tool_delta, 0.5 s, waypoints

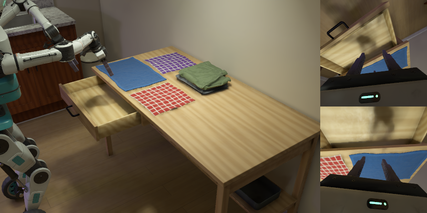R -333 871 1837, 31 93 20, -38 -7 92, 64. L -538 835 1841, 33 92 21, -21 -15 97, 67. Base. Camera 1771, -1 53 85, 100 2 0

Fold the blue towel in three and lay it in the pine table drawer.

R474509511500499478499 L453402542499494456495 B500500500
